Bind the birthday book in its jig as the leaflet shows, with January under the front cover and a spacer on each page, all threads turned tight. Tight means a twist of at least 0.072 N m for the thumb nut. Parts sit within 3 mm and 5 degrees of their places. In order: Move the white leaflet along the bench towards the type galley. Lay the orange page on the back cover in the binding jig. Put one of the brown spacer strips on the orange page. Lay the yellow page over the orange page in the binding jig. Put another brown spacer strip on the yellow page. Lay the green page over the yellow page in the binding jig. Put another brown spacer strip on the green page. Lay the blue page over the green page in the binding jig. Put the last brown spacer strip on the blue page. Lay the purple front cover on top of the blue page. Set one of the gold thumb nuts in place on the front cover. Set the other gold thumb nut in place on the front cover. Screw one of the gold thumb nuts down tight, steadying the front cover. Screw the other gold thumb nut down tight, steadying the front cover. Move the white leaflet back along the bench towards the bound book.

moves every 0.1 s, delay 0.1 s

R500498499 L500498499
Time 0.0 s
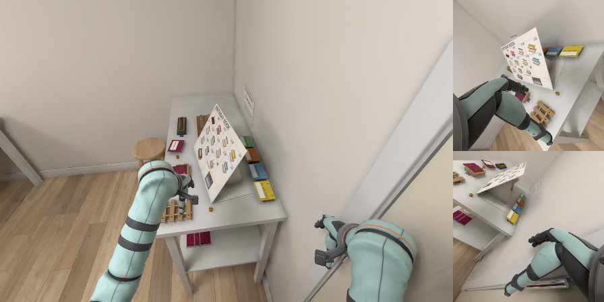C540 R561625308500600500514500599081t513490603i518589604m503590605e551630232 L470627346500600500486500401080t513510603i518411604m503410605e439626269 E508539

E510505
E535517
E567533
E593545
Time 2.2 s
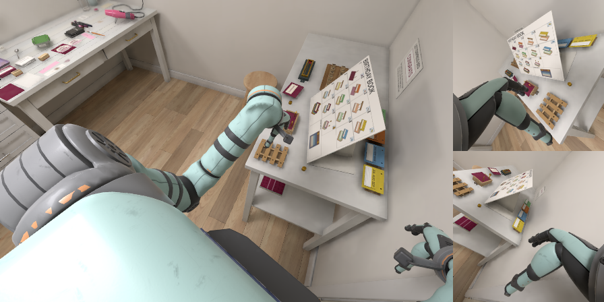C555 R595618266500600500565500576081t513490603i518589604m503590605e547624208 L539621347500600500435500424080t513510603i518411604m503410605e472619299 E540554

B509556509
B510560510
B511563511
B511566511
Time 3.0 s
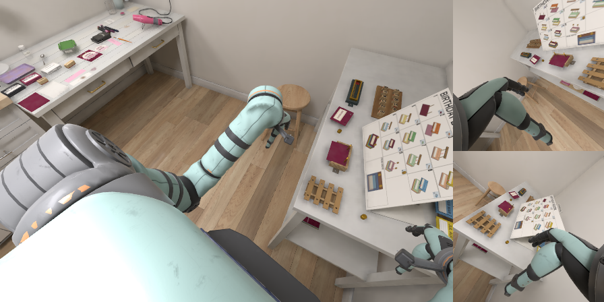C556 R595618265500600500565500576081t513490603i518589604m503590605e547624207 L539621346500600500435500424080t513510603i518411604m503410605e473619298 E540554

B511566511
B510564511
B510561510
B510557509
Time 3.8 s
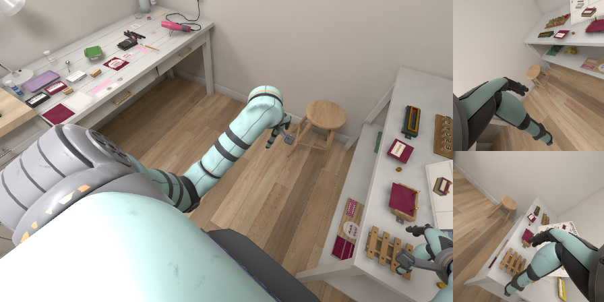C556 R596618265500600499565500576081t513490603i518589604m503590605e548624206 L540621346500600500435500424080t513510603i518411604m503410605e473619297 E540554

B504526504
B503518503
B502511502
hold
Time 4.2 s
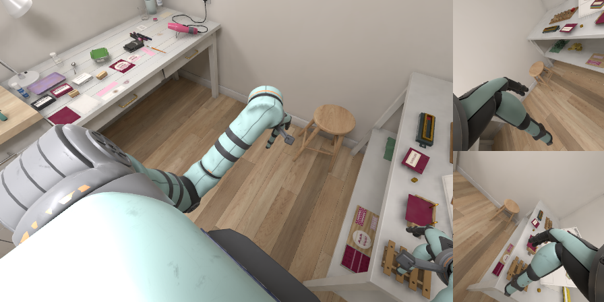C556 R596618265500600500565500576081t513490603i518589604m503590605e548624206 L540621346500600500435500424080t513510603i518411604m503410605e474619297 E540554

B503500500
B508500500
B514501500
L500501503 B519502501
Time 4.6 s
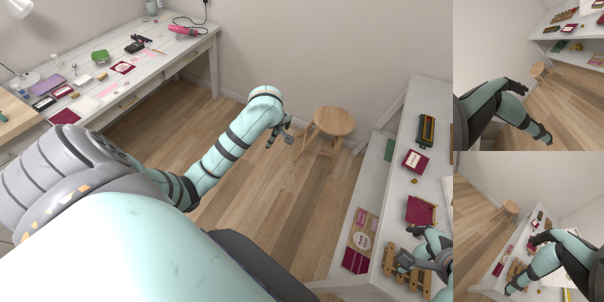C555 R595618266500600500565500576081t513490603i518589604m503590605e547624209 L539620347500600500435500424080t513510603i518411604m503410605e473619300 E540554

B524502501
B529503501
B534503501
B539503502
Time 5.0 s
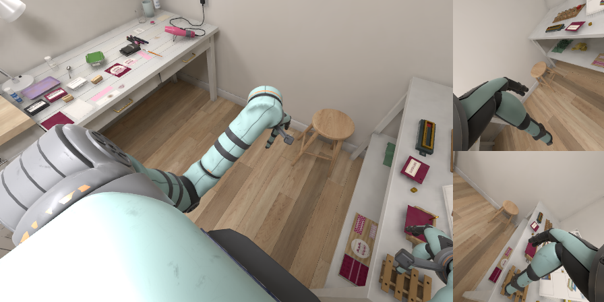C555 R595618266500600500565500576081t513490603i518589604m503590605e548624207 L539621346500600500435500424080t513510603i518411604m503410605e473619299 E540554

B543504502
B547504502
B551504502
B555505502
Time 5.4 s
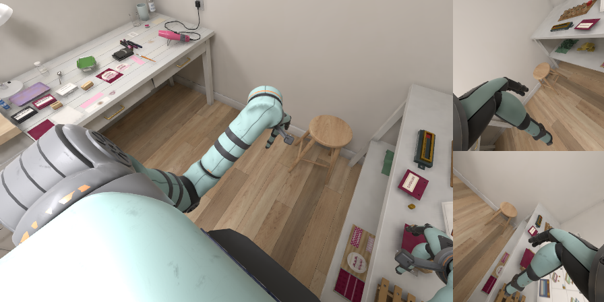C555 R595618266500600500565500576081t513490603i518589604m503590605e547624208 L539621346500600500435500424080t513510603i518411604m503410605e473619299 E540554

B558506502
B560506502
B564506503
B566506503
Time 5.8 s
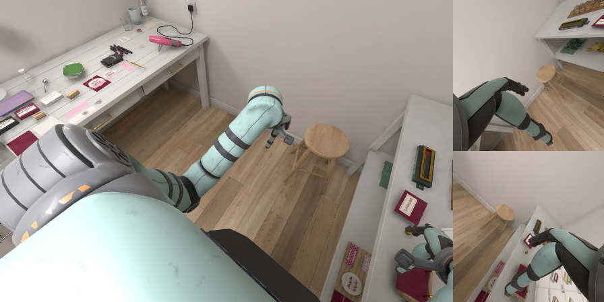C555 R595618266500600500565500576081t513490603i518589604m503590605e547624208 L539621346500600500435500424080t513510603i518411604m503410605e473619299 E540554

B568506503
B569506503
B570506503
B572507502
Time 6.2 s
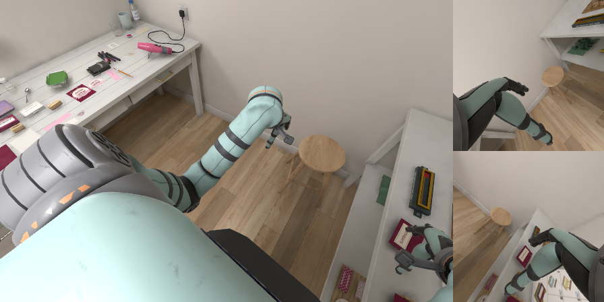C556 R595618265500600500565500576081t513490603i518589604m503590605e547624207 L539621346500600500435500424080t513510603i518411604m503410605e472619298 E540554

B573507503
B572507503
B571506503
B572506503
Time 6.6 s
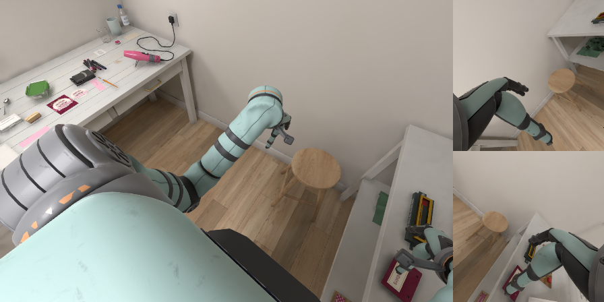C556 R595618265500600500565500576081t513490603i518589604m503590605e547624207 L539621346500600500435500424080t513510603i518411604m503410605e472619298 E540554

B571506503
B569507502
B566506502
B565506503
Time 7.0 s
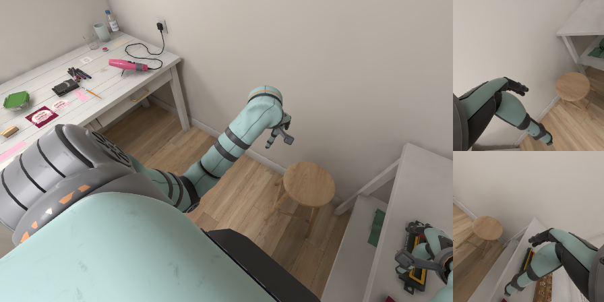C556 R595618265500600500565500576081t513490603i518589604m503590605e546624207 L539621346500600500435500424080t513510603i518411604m503410605e472619298 E540554

B563506503
B560506502
B556505502
B553505502
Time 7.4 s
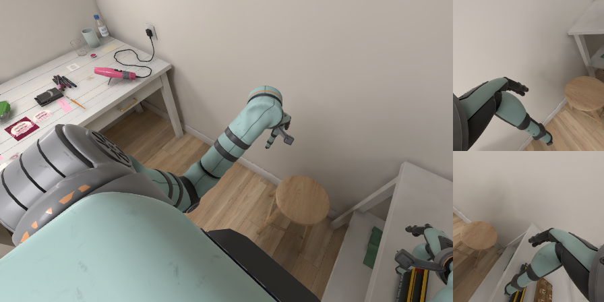C556 R595618265500600500565500576081t513490603i518589604m503590605e546624206 L539621346500600500435500424080t513510603i518411604m503410605e472619297 E540554

B549504502
B545504502
B541504502
B537503502
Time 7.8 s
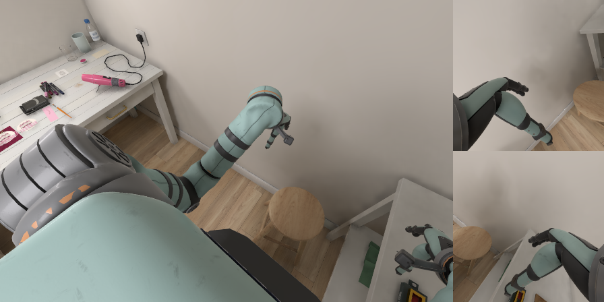C556 R595618265500600500565500576081t513490603i518589604m503590605e546624207 L539621346500600500435500424080t513510603i518411604m503410605e472619298 E540554

B532503501
B527503501
B521502501
B516501501
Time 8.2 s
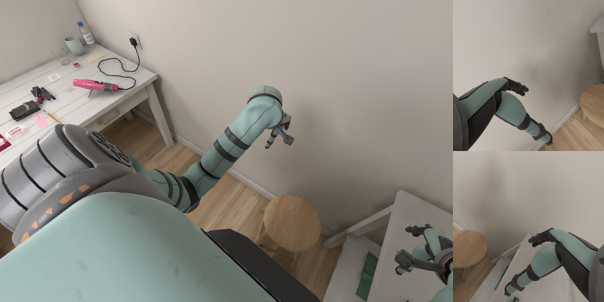C556 R595618265500600500565501576081t513490603i518589604m503590605e546624206 L539621346500600500435500424080t513510603i518411604m503410605e472619297 E540554

B512501500
B507501500
hold
hold
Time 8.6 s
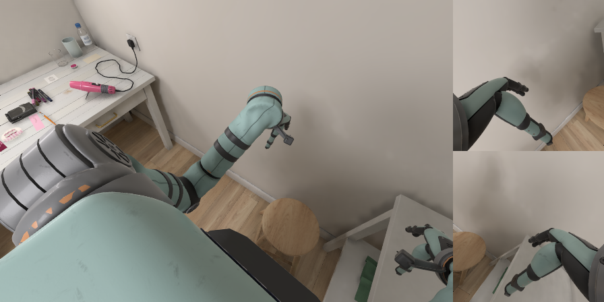C556 R595618265500600500565500576081t513490603i518589604m503590605e546624206 L539621346500600500435500424080t513510603i518411604m503410605e472619297 E540554

hold
hold
hold
hold
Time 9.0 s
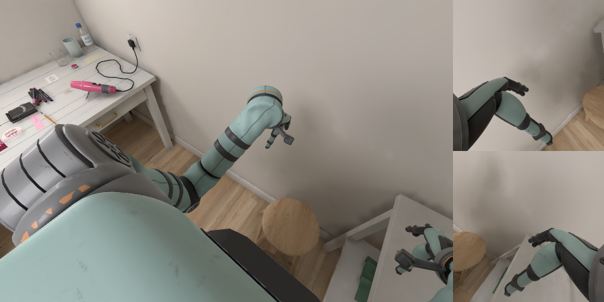C555 R595618266500600500565500576081t513490603i518589604m503590605e547624207 L539621346500600500435500424080t513510603i518411604m503410605e473619299 E540554

E494500
E476498
E448496
E417494
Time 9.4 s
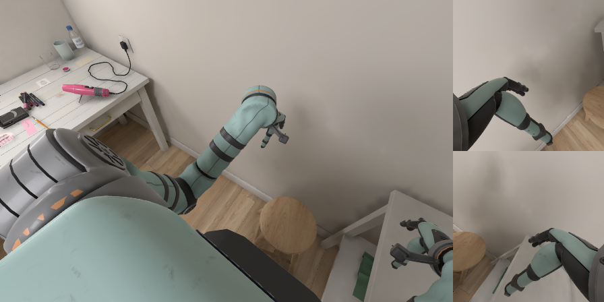C555 R591618274500600500558500581081t513490603i518589604m503590605e549624211 L528621349500600500442500419080t513510603i518411604m503410605e466619295 E535554

E388492
E365491
E350490
E345489
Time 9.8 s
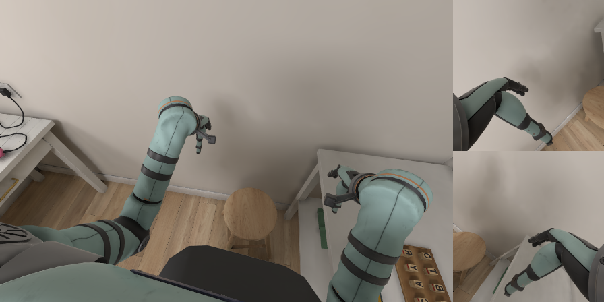C553 R555619314500600500508500600081t513490603i518589604m503590605e551625238 L462622346500600500492500400080t513510603i518411604m503410605e437620268 E504552

E350489
E366490
E390492
E421495
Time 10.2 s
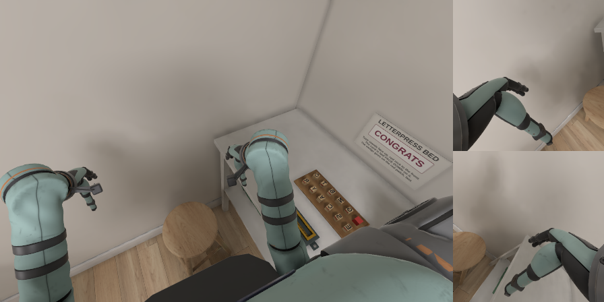C551 R502620330500600500454500589081t513490603i518589604m503590605e538626263 L406623308500600500546500411080t513510603i518411604m503410605e425621228 E472550

E455497
hold
hold
hold
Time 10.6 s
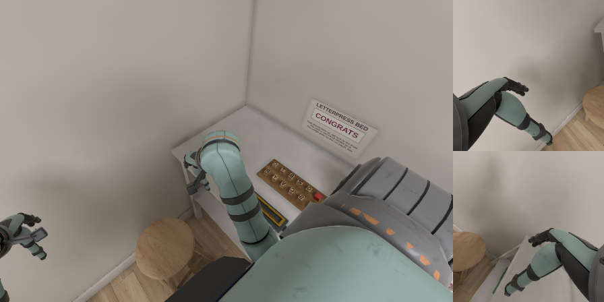C550 R480621328500600500437500577081t513490603i518589604m503590605e530626270 L391623286500600500563500423080t513510603i518411604m503410605e427621212 E460549

hold
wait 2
Re503501503
Re517502517
Re530502532
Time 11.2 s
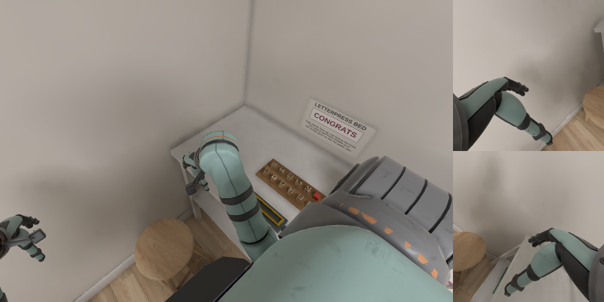C550 R480621327500600500436500577081t513490603i518589604m503590605e533627273 L391623286500600500564500423080t513510603i518411604m503410605e427621212 E460549

Re535498540
Re535494543
Re535488545
Re533483547
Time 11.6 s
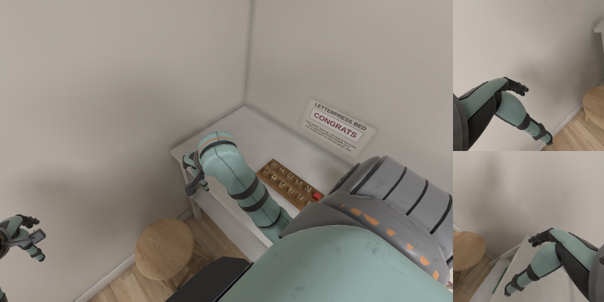C550 R480621327501600500436500577081t513490603i518589604m503590605e548624292 L391623286500600500564500423080t513510603i518411604m503410605e427621212 E460549

Re531477548
Re528471548
Re524465548
R502497500499500500500t500502501i500498501m500497500e519463544
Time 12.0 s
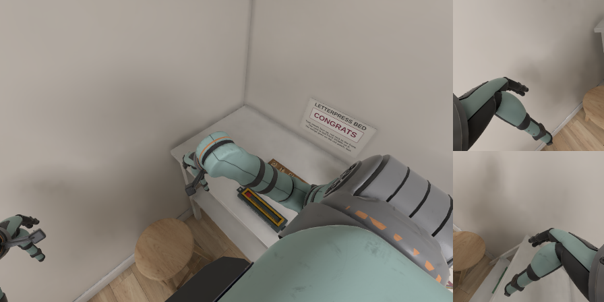C550 R480621327501600500436500577081t513490603i518589604m503590605e560612312 L391623286500600500564500423080t513510603i518411604m503410605e427621212 E460549

R508497506495502497500t500508501i500492501m500492500e513470531
R517495513491503494500t500511501i500489501m500488500
R529492521490506493500t500507500i500495500m500490500
R541489527490508492500t500505500i500496500m500495500e532467514
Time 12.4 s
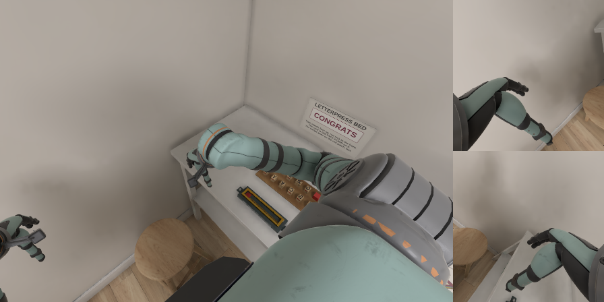C550 R486620331506599491440511579070t513498605i518580606m503581605e568600322 L391623286500600500564500423080t513510603i518411604m503410605e427622212 E460549

R548487531489509492500t500504500i500498500e538462511
R551487534489510493500t500514501i500490501m500496500e537464503
R551487535489510494500t500502500i500499500m500499500e533468498
R551487534490510494500t500499500i500500499e529472495
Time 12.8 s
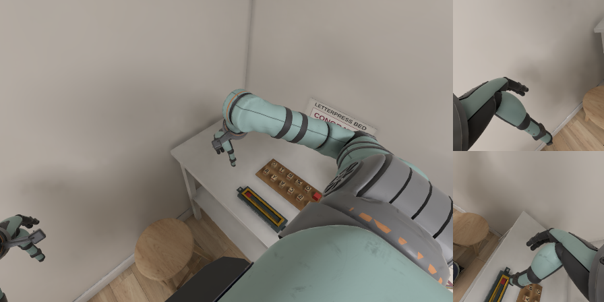C550 R507615345514595473454530583057t513506605i518574606m503576605e584585324 L391623286500600500564500423080t513510603i518411604m503410605e427621212 E460549

R551487533494510496500i500503499e527478490
R552486532498511498500e525485486
R554487529500511499500e522491483
R555488527501511499500e520494482
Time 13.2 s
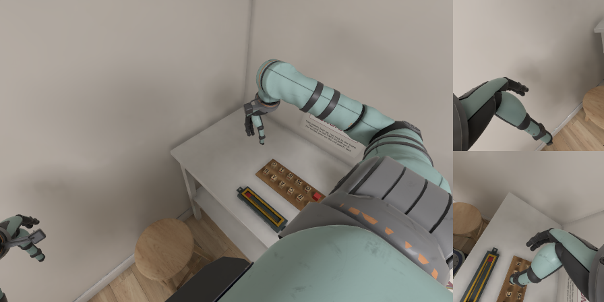C550 R530609360512592463469539587061t513503605i518576605m503576605e595578318 L391623286500600500564500423080t513510603i518411604m503410605e427621212 E460549

R558488522501511499500e518494482
R560490516500512499500e518497480
R561491508500513498500e518499477
R562492500501513498500e517501474
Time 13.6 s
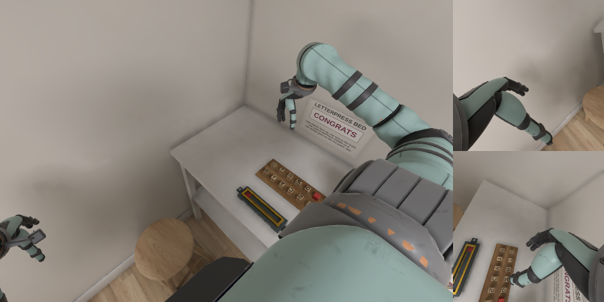C550 R555604369505592461484539591061t513503605i518576605m503577605e603576309 L391623286500600500564500423080t513510603i518411604m503410605e426621212 E460549

R563493491501513498500e518503469
R562495482500514498500e517504466
R559497474500513499500e516505462
R557498467500513499500e515505458
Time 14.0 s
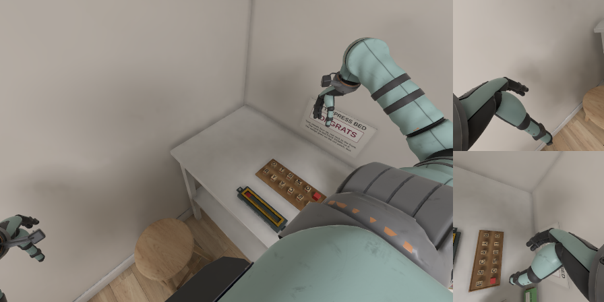C550 R582602364497592462503539592061t513503605i518576605m503577605e610577294 L391623286500600500564500423080t513510603i518411604m503410605e426621212 E460549

R553499461499512499500e512507455
R549500457499512498500e509506454
R548501455499512498500e506505453
R547502454499511499500e502508455
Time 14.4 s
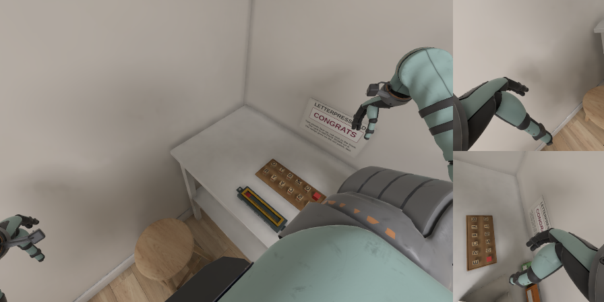C550 R604601348491592463520538590061t513503605i518576605m503577605e614580274 L391623286500600500564500423080t513510603i518411604m503410605e426621212 E460549

R546502454499511499500e497511459
R546502453499511499500e495510462
R546502453499511499500e494506465
R546502453498511499500e494504469
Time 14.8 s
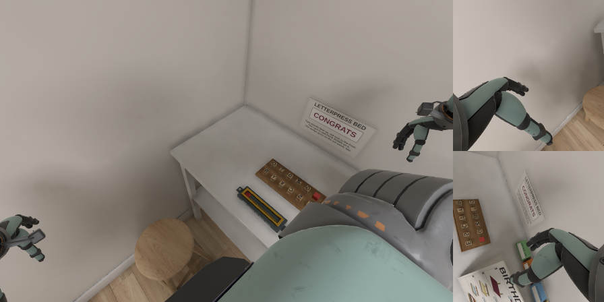C550 R624601328484592465534538586061t513503605i518576605m503577605e612584257 L391623286500600500564500423080t513510603i518411604m503410605e426621212 E460549

R545502453498511499500e494503474
R544502454499512499500e494503478
R543502456499511499500e494503482
R539502459499510499500e496502488
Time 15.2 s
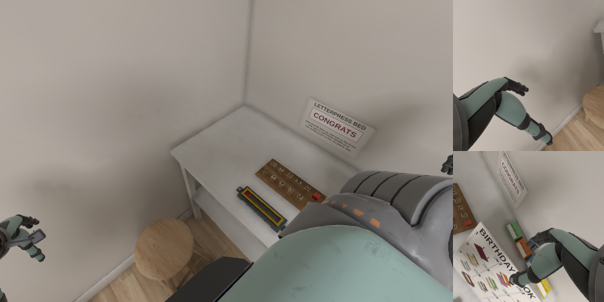C550 R641602312479592468547538580061t513503605i518576605m503577605e610585249 L391623286500600500564500423080t513510603i518411604m503410605e426621212 E460549

R529502468498507499500e497502493
R518502479498505499500
R508501489
hold
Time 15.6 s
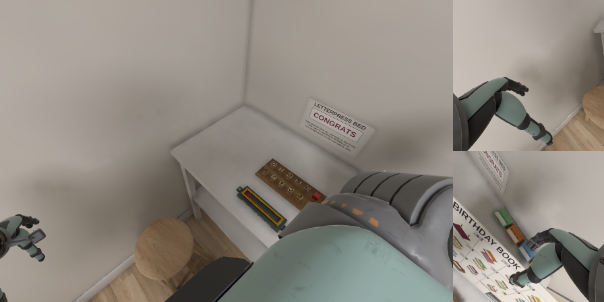C550 R655603298476592470556539573061t513503605i518576605m503577605e609585246 L391623286500600500564500423080t513510603i518411604m503410605e426621212 E460549

hold
hold
hold
hold
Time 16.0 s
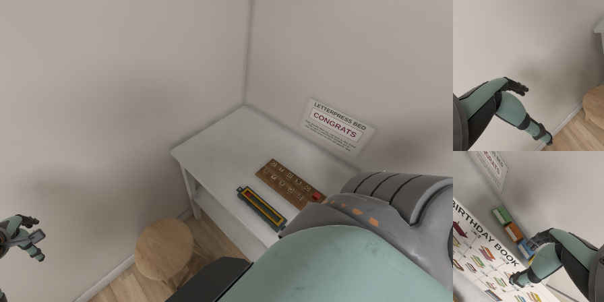C550 R655603297476592469556539573061t513503605i518576605m503577605e609585246 L391623286500600500564500423080t513510603i518411604m503410605e426621212 E460549

R498497500
R497497500
hold
hold
R499498499
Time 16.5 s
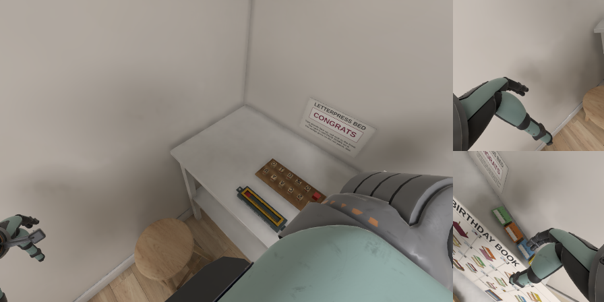C550 R655602297476592469556539573061t513503605i518576605m503577605e609584245 L391623286500600500564500423080t513510603i518411604m503410605e426621212 E460549

R499499499t500502500i500498500m500498500
R498506500t500505500i500495500
R497514501t500501500i500498500
R496517500t500506500i500495500m500498500
R495517498t500499500i500501500m500499500e490517503
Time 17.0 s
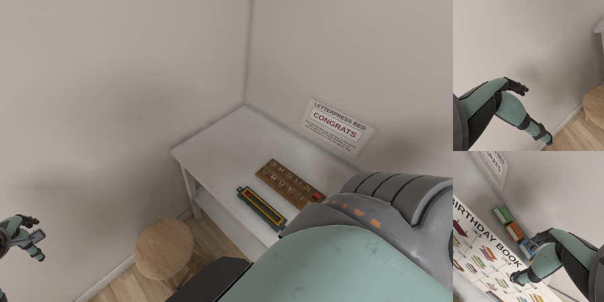C550 R654608297476592469556539573056t513505605i518573605m504575605e607589246 L391623286500600500564500423080t513510603i518411604m503410605e426621212 E460549

R495516496e489517502
R495514495e490514500
R495513494
R495513495
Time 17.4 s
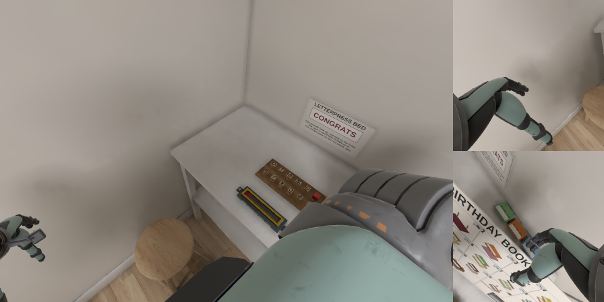C550 R653615295476592469556539573057t513505605i518574605m504574605e603595246 L391623286500600500564500423080t513510603i518411604m503410605e426621212 E460549

R495514495
R495514495t500502500i500496500m500497500
R495512494i500497500m500499500
R495510495t500509500i500493500m500497500
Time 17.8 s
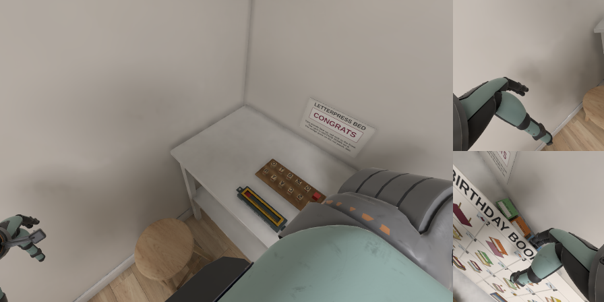C550 R651622293476592469556539573054t513506605i518572605m504572605e599599245 L391623286500600500564500423080t513510603i518411604m503410605e426621212 E460549

R496506497t500503500i500498500m500497500
Rt500506500i500495500e498504503
R499498500t500499500i500501500
Rt500501500i500497500m500497500
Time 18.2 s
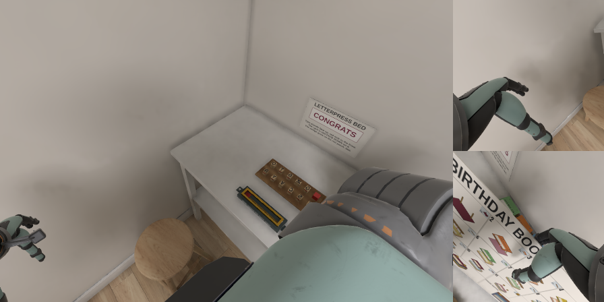C550 R650624292476592469556539573045t513511605i518567605m504570605e597601246 L391623286500600500564500423080t513510603i518411604m503410605e426621212 E460549

Rt500504500i500495500m500495500
Rm500495500
Ri500495500m500495500
Rt500504500i500495500m500495500
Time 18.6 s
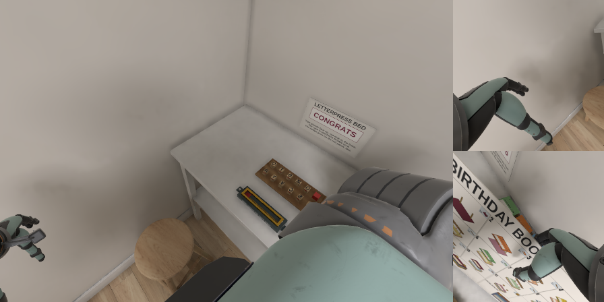C550 R650624292476592469556539573037t513514605i518563605m504565605e597601246 L391623286500600500564500423080t513510603i518411604m503410605e426621212 E460549

Rt500504500m500495500
Rt500504500i500496500m500495500
Rt500505500i500496500m500495500
Rt500505500i500496500m500495500
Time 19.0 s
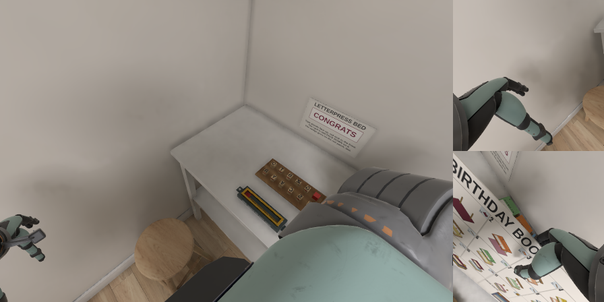C550 R650624292476592469556539573027t513518605i518558605m504559605e597601246 L391623286500600500564500423080t513510603i518411604m503410605e426621212 E460549

Rt500505500i500496500m500495500
Rt500505500i500496500m500495500
Rt500505500i500496500m500495500
Rt500506500i500495500m500495500
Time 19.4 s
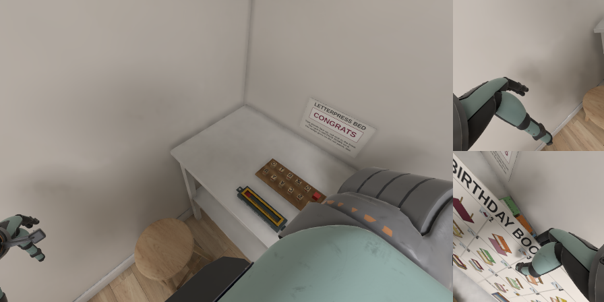C550 R650624292476592469556539573017t513524605i518554605m504554606e597601246 L391623286500600500564500423080t513510603i518411604m503410605e426621212 E460549

Rt500506500i500501500m500500499
Rt500506500i500502500
Rt499506500m500502500
Rt499506500
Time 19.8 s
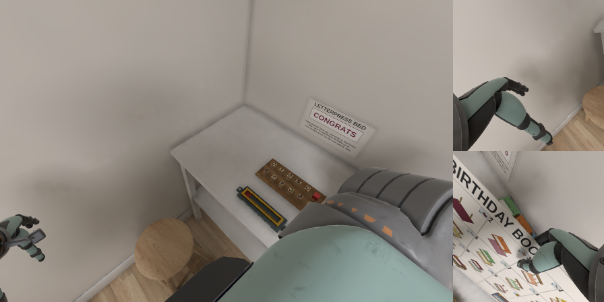C550 R650624292476592469556539573011t513531605i518554605m504554605e597601245 L391623286500600500564500423080t513510603i518411604m503410605e426621212 E460549

Rt500506499
Rt500504498i500497499m500499499
Rt501510496i500492498m500495498
Rt502516493i499487496m500493497
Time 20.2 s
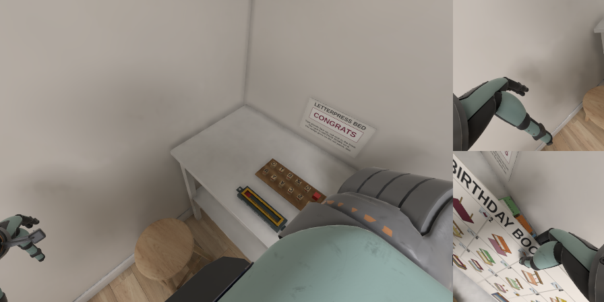C550 R650624292476592469556539573003t513537603i518552605m504553605e597601245 L391623286500600500564500423080t513510603i518411604m503410605e426621212 E460549

Rt502518491i499486495m500492497
hold
Rt502515493
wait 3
R495495495
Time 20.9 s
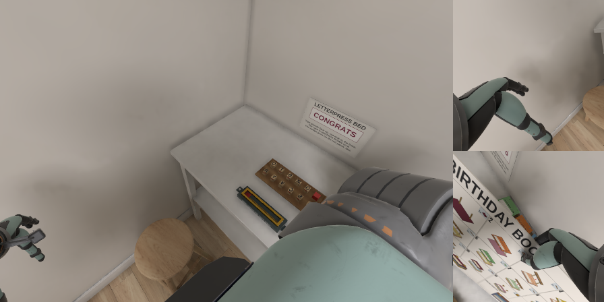C550 R650624292476592469556539573000t513540603i517550604m503551604e597601245 L391623286500600500564500423080t513510603i518411604m503410605e426621212 E460549

R492492490
R489490486
R487489484
R487488483
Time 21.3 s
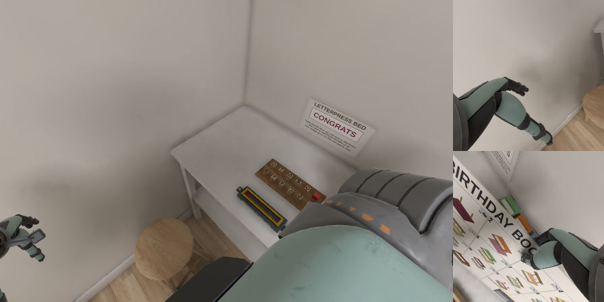C550 R647621288476592469556539573000t513540603i517550604m503551604e595600238 L391623286500600500564500423080t513510603i518411604m503410605e426621212 E460549

R487488484e494496484
R489485486
R491480490
R494475494
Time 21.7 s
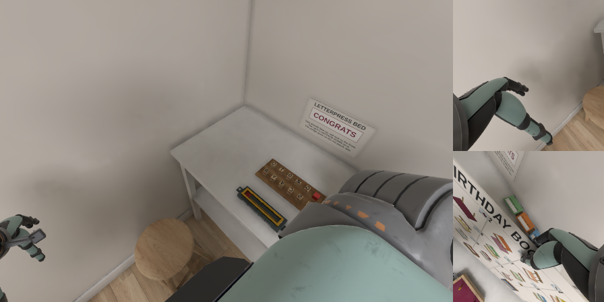C550 R642616282477592469556539573000t513539603i517550604m503551604e594597231 L391623286500600500564500423080t513510603i518411604m503410605e426621212 E460549

R497472497
R499471499e512478492
R499472501
R498478501
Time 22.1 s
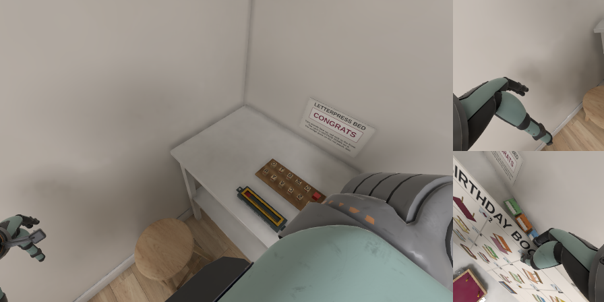C550 R641605281476592469556539573000t513540603i517550604m503550604e598587227 L391623286500600500564500423080t513510603i518411604m503410605e426622212 E460549

R498483500
R499490500
R499495500
hold
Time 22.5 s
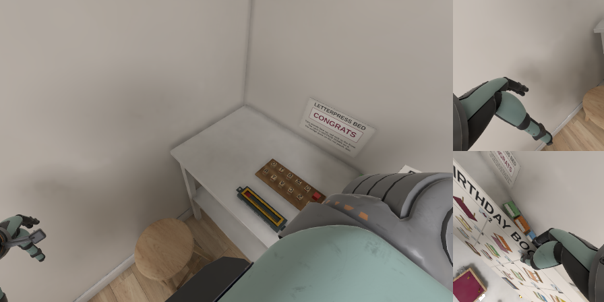C550 R641600281476592469556539573000t513539603i517550604m503550604e600583225 L391623286500600500564500423080t513510603i518411604m503410605e426622212 E460549

hold
R494498504500499500500
R489497510500497500500
R483497517500495500500e503501505
